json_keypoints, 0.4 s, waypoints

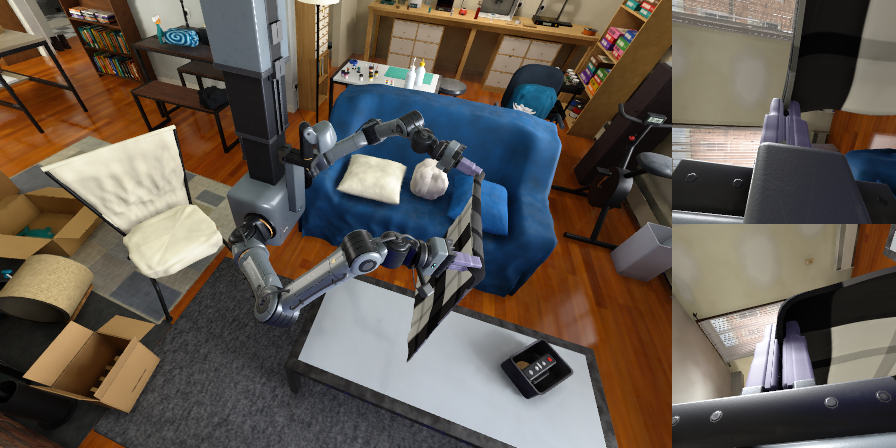R 716 -238 745, 94 32 -16, -15 -5 -99, 7. L 705 154 745, 96 -23 -17, -17 4 -98, 3. Base. Camera 523 -744 1310, -21 64 -74, 93 36 5
{"right": {"points": [604.1, -275.6, 763.7, 718.5, -237.1, 758.3, 714.4, -238.4, 731.5]}, "left": {"points": [589.7, 182.2, 766.0, 702.6, 154.6, 733.9, 706.5, 153.6, 756.7]}, "base": [0.0, 0.0, 0.000]}

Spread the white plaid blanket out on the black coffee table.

{"right": {"points": [687.2, -302.4, 729.7, 804.8, -276.9, 724.6, 802.3, -277.5, 704.3]}, "left": {"points": [681.9, 145.8, 731.5, 796.9, 121.8, 704.7, 799.7, 121.2, 725.7]}}
